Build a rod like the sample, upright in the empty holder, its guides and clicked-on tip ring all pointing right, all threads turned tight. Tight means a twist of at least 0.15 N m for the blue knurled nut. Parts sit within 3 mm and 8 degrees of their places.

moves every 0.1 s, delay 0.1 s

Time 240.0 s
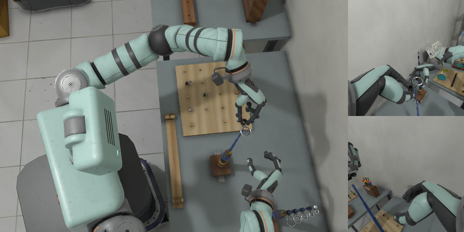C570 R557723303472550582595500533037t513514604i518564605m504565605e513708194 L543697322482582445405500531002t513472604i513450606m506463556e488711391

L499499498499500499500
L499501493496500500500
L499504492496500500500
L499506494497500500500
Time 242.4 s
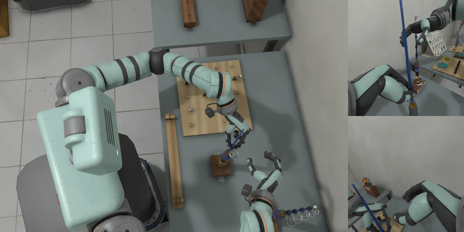C570 R557723303472550582595500533037t513514604i518564605m504565605e513708194 L544747319482579441405501531002t513472604i513450606m506463556e482750395

L498511501
hold
hold
hold
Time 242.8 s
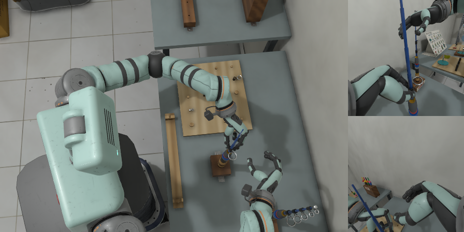C570 R557723303472550582595500533037t513514604i518564605m504565605e513708194 L544752319482579441405501531002t513472604i513450606m506463556e481755394

Lt501495499i501505499
Lt500498500i500502500
Lt500501500i500499500
Lt500501500
Lt500502500i500498500
Lt500503500i500497500
Lt500506500i500493500m500500501
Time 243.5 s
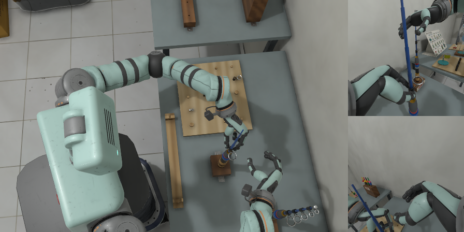C570 R557723303472550582595500533037t513514604i518564605m504565605e513708194 L544752319482579441405501531006t513474605i513448606m506463556e481755394

Lm500500504
hold
Lm500500504
Lm500501503
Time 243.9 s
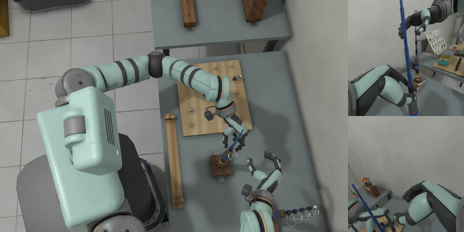C570 R557723303472550582595500533037t513514604i518564605m504565605e513708194 L544752319482579441405501531014t513479605i513442606m506464560e481755394

Lm500500502
Lm500500502
hold
L499498502t500499500i500501500
L502497512
L506496524500499500500
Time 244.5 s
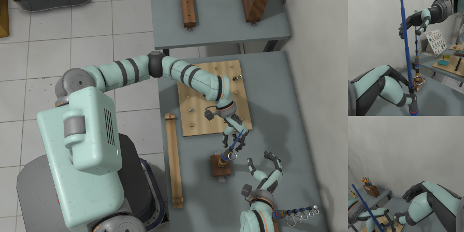C570 R557723303472550582595500533037t513514604i518564605m504565605e513708194 L544751321482579441405501531013t513479605i513442606m506464562e480754395

L507500538500497500500
L506506548500494500500
L503512547500489500500
L501514541501484500500e478513518
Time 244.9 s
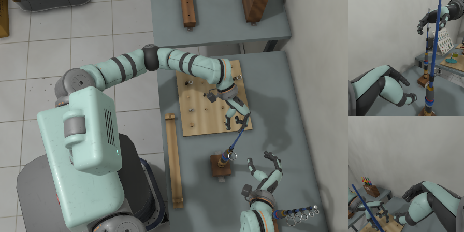C570 R557723303472550582595500533037t513514604i518564605m504565605e513708194 L547754339488579440402501522013t513479605i513443606m506464562e473756404

L500514537501482500500e479513515
L499513535500482501500e479511514
L500513535500481501500
L500513535501481500500
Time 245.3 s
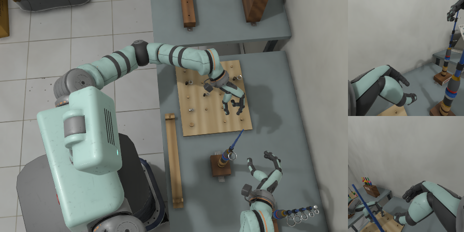C570 R557722303472550582595500533037t513514604i518564605m504565605e513708194 L548761355504579439400500493013t513478605i513443606m506464562e463761410

L500513535501481500500
L500513534501481501500
L500514534501481501500
L500513534501481500500
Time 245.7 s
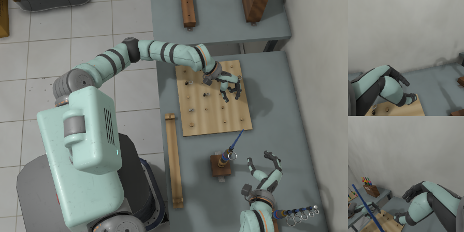C570 R557723303472550582595500533037t513514604i518564605m504565605e513708194 L549768371521580443406499465013t513478605i513443606m506464562e455763415

L500513533501482500500
L500513533501482500500
L500513534500481500500
L500513534500481501500
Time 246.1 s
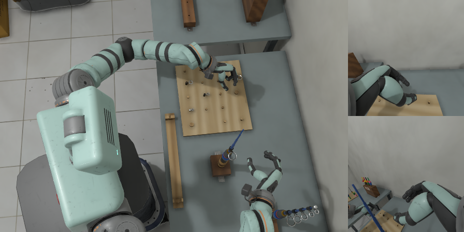C570 R557723303472550582595500533037t513514604i518564605m504565605e513708194 L549774386535580452420499440013t513478605i513443606m506464562e449766416

L501514532501481501500
L501515530501481500500
L501516528501481500500
L501518525501481501500
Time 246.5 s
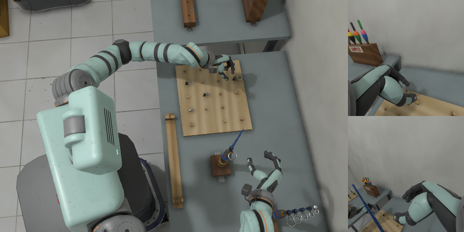C570 R557723303472550582595500533037t513514604i518564605m504565605e513708194 L550781401547581464440499420013t513478605i513443606m506464562e446770415

L502520522501481500500
L503522519501481500500
L503524516501481501500
L504526513501481501500
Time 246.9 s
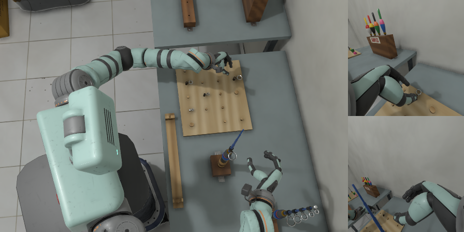C570 R557723303472550582595500533037t513514604i518564605m504565605e513708194 L552791410554581479465499406013t513478605i513443606m506464562e448775410

L505531509501481500500
L505535506501483500500
L505532504501489500500
L504524501500494500500
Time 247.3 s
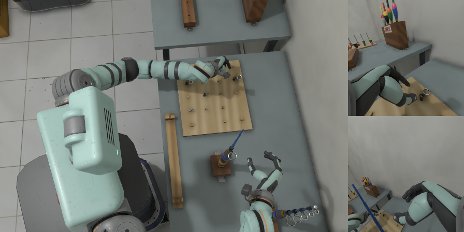C570 R557723303472550582595500533037t513514604i518564605m504565605e513708194 L554806414557582493488500401012t513478605i513443606m506464562e452780401

L501513500500498500500
hold
L499499500
hold
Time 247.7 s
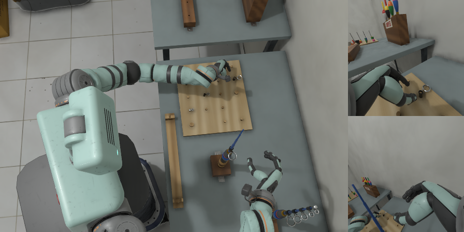C570 R557722303472550582595500533037t513514604i518564605m504565605e513708194 L555810414557582494490500400013t513478605i513443606m506464562e453781400

L500499499
L503504499
L507509499500501500500
L509512499
L509513499500501500500t500497500i500504500
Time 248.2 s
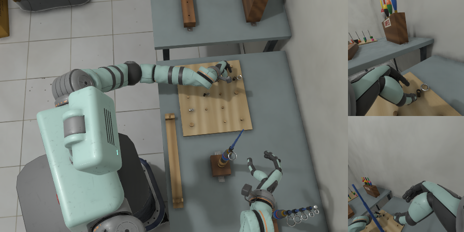C570 R557723303472550582595500533037t513514604i518564605m504565605e513708194 L558813414557582494489500401012t513478605i513443606m506464562e456781399

L509512499500501500500t500496499i500505499
L507510499t500494498i500508498m500500498e509494498
L503505500500501499500t500499499i500503499m499500500
Lt499500500i499499500
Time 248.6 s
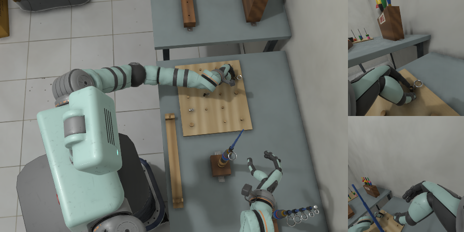C570 R557723303472550582595500533037t513514604i518564605m504565605e513708194 L561819414557582493488500401005t513474604i513449605m506464561e459779398

L499498500t499501501
Li500500501
Lt500497501i501504501
Lt500496500
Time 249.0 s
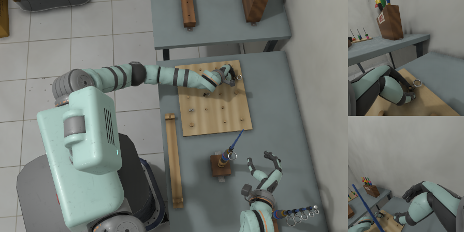C570 R557723303472550582595500533037t513514604i518564605m504565605e513708194 L562819414557582493488500401006t513474604i513448606m505464562e459779398

Lt500495500i500505500
Lt500497499i500504499
Lt501494498i501508497m501500498
Lm501500497
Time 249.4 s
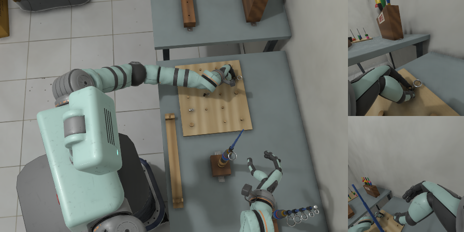C570 R557723303472550582595500533037t513514604i518564605m504565605e513708194 L562819414557582493488500401002t513472605i513451606m505464562e459779398

Lt500493499i501507498
Lm500500497
Lm500500497
Lt501494498
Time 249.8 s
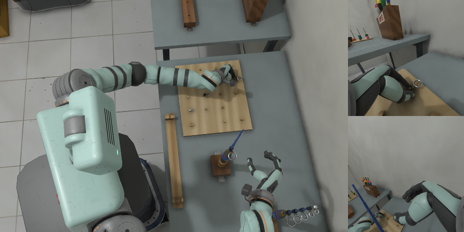C570 R557723303472550582595500533037t513514604i518564605m504565605e513708194 L562819414557582493488500401001t512472605i513452606m506464558e459779398

hold
L499495500
L499490500
L498483499
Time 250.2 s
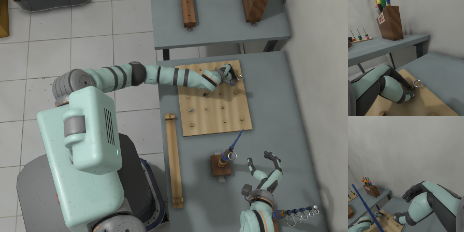C570 R557723303472550582595500533037t513514604i518564605m504565605e513708194 L562817414557582493488500401001t513472605i513452606m506464557e459779398

L497476496500501500500m500499499
L495468487500505500500
L493462479500509500500
L492462478500514500500e495494512
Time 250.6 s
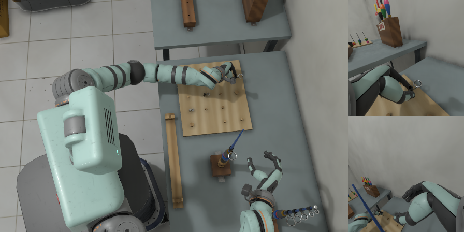C570 R557723303472550582595500533037t513514604i518564605m504565605e513708194 L560804408557582489481500402002t513472605i513452606m506463556e457779400

L493464479500518500500
L494466480500519500500
L494466480499519500500
L494465480499519500500
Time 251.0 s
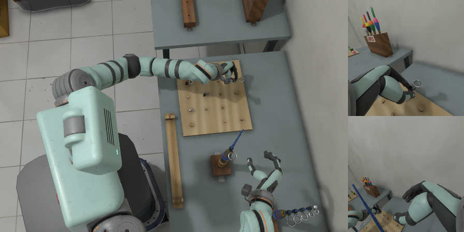C570 R557723303472550582595500533037t513514604i518564605m504565605e513708194 L557789398551582474455500411002t513472605i513452606m506463556e454775406

L494466480500520500500
L493466479500520500500e503482514
L494465479499519500500
L494466480499519500500
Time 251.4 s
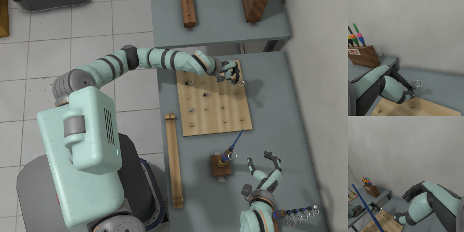C570 R557723303472550582595500533037t513514604i518564605m504565605e513708194 L555777390543582462434500425002t513472605i513452606m506463556e454770410

L494466479500519500500
L494465479500519500500
L494466479499519500500
L494466479499519500500
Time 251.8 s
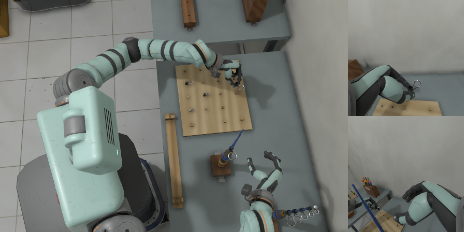C570 R557723303472550582595500533037t513514604i518564605m504565605e513708194 L553761379529582451414500450002t513472605i513452606m506463556e458760415

L495466479500519500500
L495466479500519500500
L494466478499519500500
L494466478499519500500
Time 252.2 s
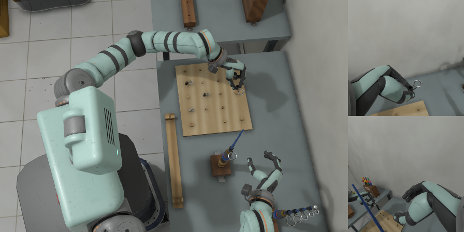C570 R557723303472550582595500533037t513514604i518564605m504565605e513708194 L550746369514582444403500477002t513472605i513452606m506463556e464751415

L495466478500519500500
L495465477500519500500
L494463475499517500500e521478487
L492460472499512500500e520476486
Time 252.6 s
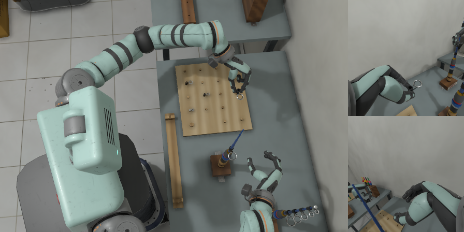C570 R557723303472550582595500533037t513514604i518564605m504565605e513708194 L548731359497582443400500504002t513472605i513452606m506463556e473741411

L491456470500507500500e518471487
L491455469
L491455469
L491454469
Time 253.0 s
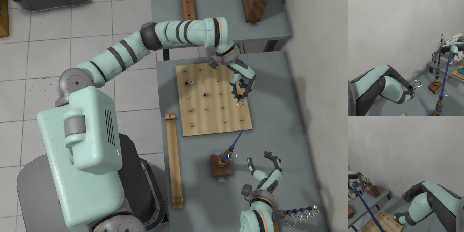C570 R557723303472550582595500533037t513514604i518564605m504565605e513708194 L545713345494582443401500511002t513472605i513452606m506463556e480726406

L491456468
L493465464
L495475461
L498487469e510491480
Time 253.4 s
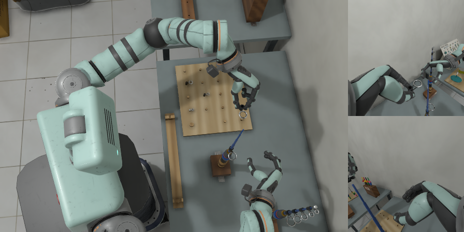C570 R557723303472550582595500533037t513514604i518564605m504565605e513708194 L543697329494582443401500511002t513472605i513452606m506463556e485712397

L499497479e508500485
L499500489
L498500495
hold
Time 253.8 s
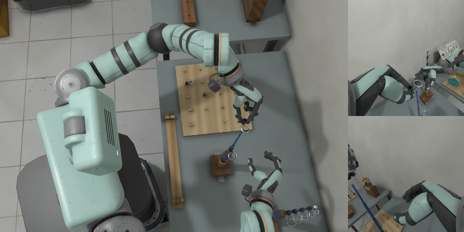C570 R557723303472550582595500533037t513514604i518564605m504565605e513708194 L543697322494582443401500511002t513472605i513452606m506463556e487711393

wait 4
L498498501
hold
L498498501
hold
hold
L499500496498500499500
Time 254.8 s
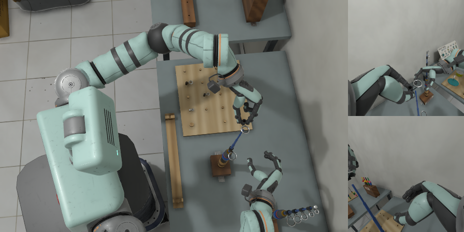C570 R557723303472550582595500533037t513514604i518564605m504565605e513708194 L543697322494582443401500511002t513472605i513452606m506463556e487711393

L499502492496499498500
L499505493
L499507496
L498510498499500500500
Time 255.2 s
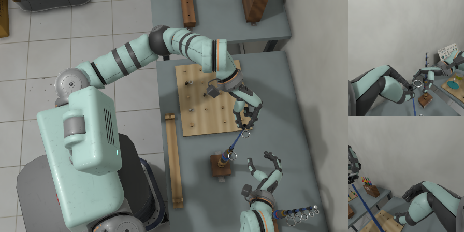C570 R557723303472550582595500533037t513514604i518564605m504565605e513708194 L544700319496580440400502510002t513472605i513452606m506463556e488714392

L498514499
L498522501
L498527501
L498527501
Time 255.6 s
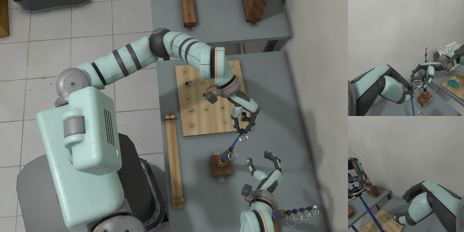C570 R557723303472550582595500533037t513514604i518564605m504565605e513708194 L543709319496580440400502509002t513472605i513452606m506463556e487722395

L499525500e499523502
L499524500e499524501
L498523501e498522501
L498517501
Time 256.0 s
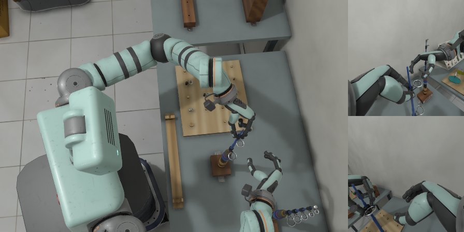C570 R557723303472550582595500533037t513514604i518564605m504565605e513708194 L543721319496580440400502509002t513472605i513452606m506463556e486732396

L498509501
L498505501
L499505501
L499509501
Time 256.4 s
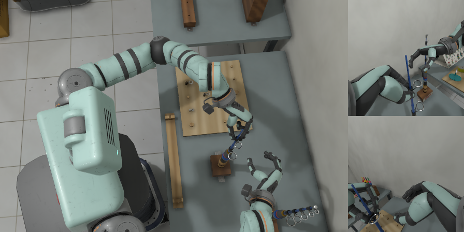C570 R557723303472550582595500533037t513514604i518564605m504565605e513708194 L543725319496580440400502510002t513472605i513452606m506463556e486735396

L499514500
L498520500
L498524501
L499521501
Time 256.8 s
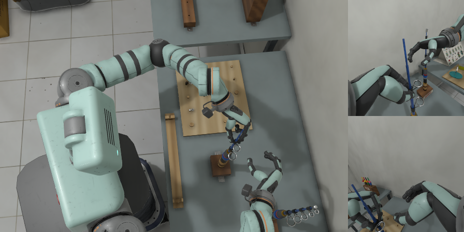C570 R557723303472550582595500533037t513514604i518564605m504565605e513708194 L543734319496580440400502509002t513472605i513452606m506463556e484741397

L498513500
L498506500
hold
hold
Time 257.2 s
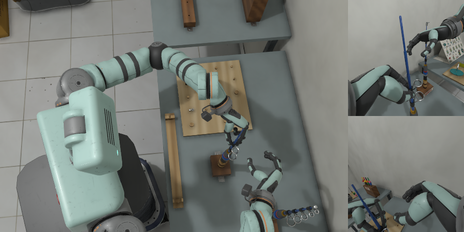C570 R557723303472550582595500533037t513514604i518564605m504565605e513708194 L543738319496580440400502510002t513472604i513452606m506463556e483744397

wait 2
Lt500497499i501503499
Lt499500500i500501500
Lt500501500i500499500
Lt500502500i499498500
Lt500502500i499498500
Lt500503500i499497500
Lt500506500i499492500m500500502
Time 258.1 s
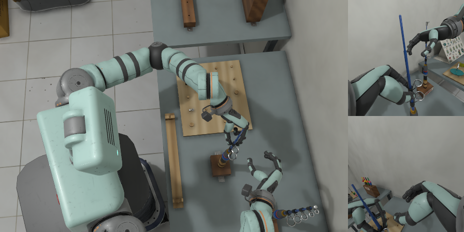C570 R557723303472550582595500533037t513514604i518564605m504565605e513708194 L543738319496580440400502510005t513474605i513450606m506463556e483744397

Lt500504500i500493499m500501504
hold
Lm500501503
hold
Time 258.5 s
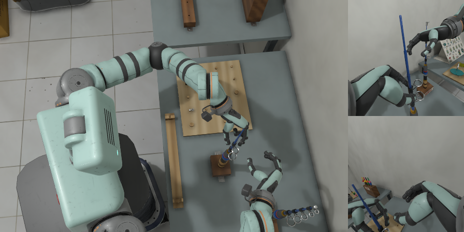C570 R557723303472550582595500533037t513514604i518564605m504565605e513708194 L543738319496580440400502510012t513478605i513443605m506464560e483744397

Lm500500502
L499497507t500497500i500501500
L500495519t500493499i500505499m499500500
L496499531500499500500t500498500i500501500m499500501e487507516
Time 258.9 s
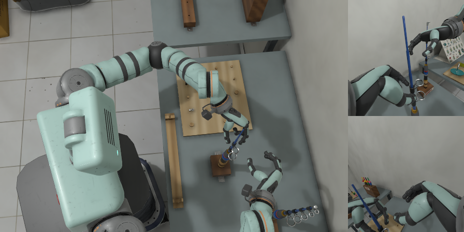C570 R557723303472550582595500533037t513514604i518564605m504565605e513708194 L544738321496580440400502510012t513478605i513443605m506464561e483744398

L490509541500497500500t500501500
L484518544500493500500
L480524541500487500500
L478526537501483501500
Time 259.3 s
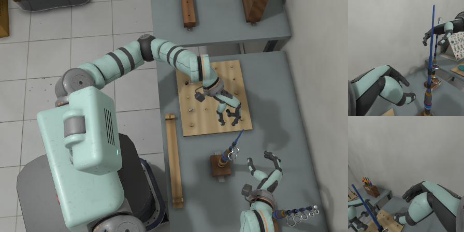C570 R557723303472550582595500533037t513514604i518564605m504565605e513708194 L539743338501579439400502501010t513477604i513444605m505464562e473749408

L478526535501482501500e463518522
L478526535500482501500e462519518
L479527535500481501500e461517516
L479527535501481501500e460514513
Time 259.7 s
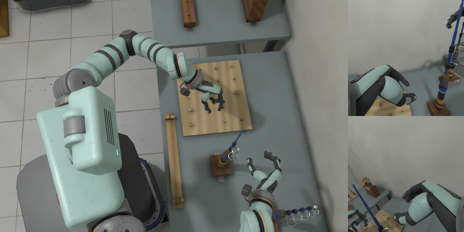C570 R557723303472550582595500533037t513514604i518564605m504565605e513708194 L529757356519580443405501470011t512477605i513443605m505464562e451759420

L479526534501482501500e460513511
L479526534500481501500e460513508
L479527534500481501500
L479527534501481501500
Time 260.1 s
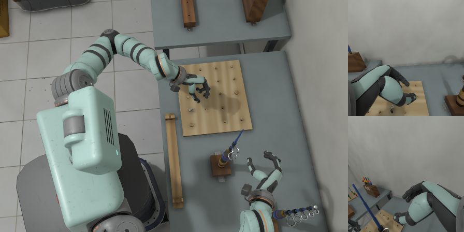C570 R557723303472550582595500533037t513514604i518564605m504565605e513708194 L520769371533580450417500445011t513477605i513443605m505464562e433764423

L479527534501481501500
L480526534501481501500
L480526534501481500500
L480527534500481500500
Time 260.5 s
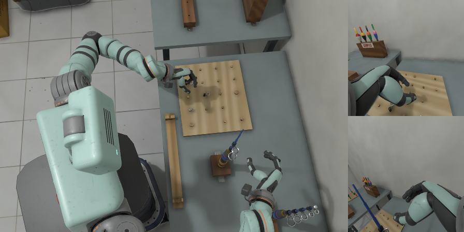C570 R557723303472550582595500533037t513514604i518564605m504565605e513708194 L511781386545581462435500424011t513477605i513443605m505464562e415768422

L480527534500481501500
L480527534501481501500
L480527534501481501500
L484530531501481501500
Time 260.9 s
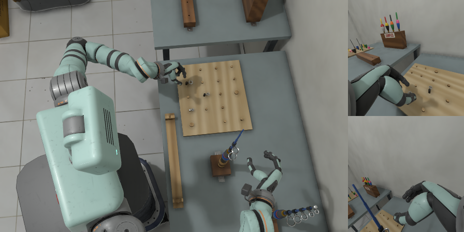C570 R557723303472550582595500533037t513514604i518564605m504565605e514708194 L504792399552581474456500410011t513477605i513443605m505464562e405771419

L491534525501481501500
L499534516500485500500e501521483
L505528506500492500500e507515488
L506519501e508510493
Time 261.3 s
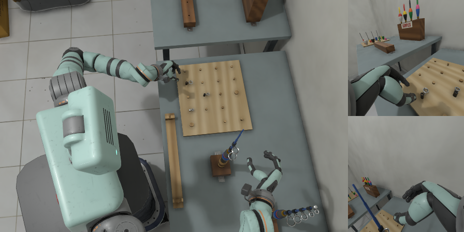C570 R557723303472550582595500533037t513514604i518564605m504565605e514708194 L502807409556582487479499402011t513477605i513443605m505464562e400779411

L503507500501499500500e505505497
L500500500
hold
hold
hold
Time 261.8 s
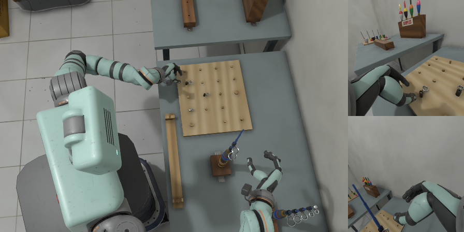C570 R557723303472550582595500533037t513514604i518564605m504565605e514708194 L503810409556582488479500402011t513477605i513443605m505464562e401781411

hold
L500499499
hold
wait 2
L504504499
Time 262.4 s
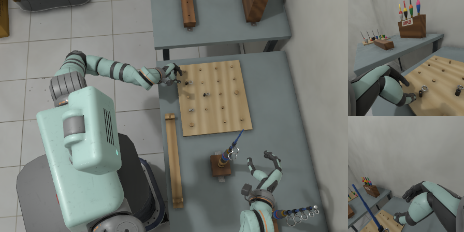C570 R557723303472550582595500533037t513514604i518564605m504565605e514708194 L503810409556582488479500402011t513477605i513443605m505464562e401781411

L508510498
L509513497
L510514498t500497500i499502500
L509513498t500498500i500501500
